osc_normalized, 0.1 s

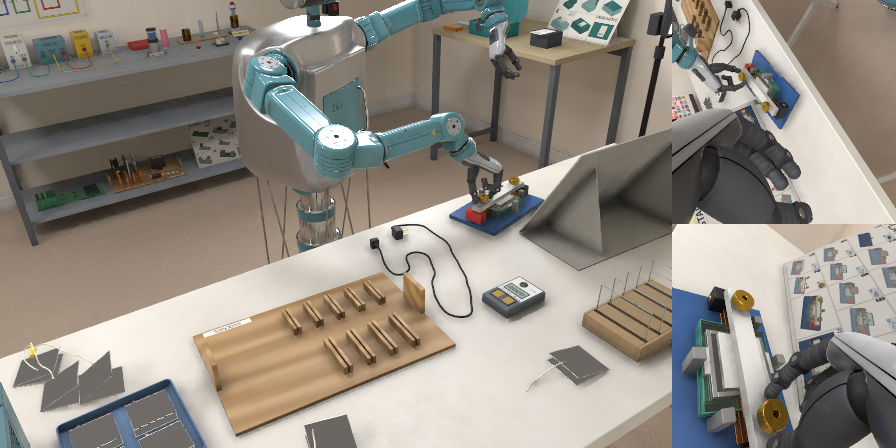R 560 -66 74, 0 0 -100, 88 48 0, 13, tips 4 27 124, 28 66 125, 6 44 69. L 496 368 271, 61 29 -73, 0 93 36, 22, tips 15 -28 124, 24 -65 125, 7 -66 125. Base. Camera 959 -1382 785, -47 73 -50, 86 51 -6

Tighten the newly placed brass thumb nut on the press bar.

[0.000, 0.000, 0.000, 0.000, 0.000, 0.000, 0.98, 0.017, 0.020, -0.003, -0.015, -0.019, -0.006, 0.000, 0.000, 0.000, 0.000, 0.000, 0.000, 0.000, 0.000, 0.000, 0.55, 0.000, 0.000, 0.000, 0.000, 0.000, 0.000, 0.000, 0.000, 0.000, 0.000, 0.000, 0.000]
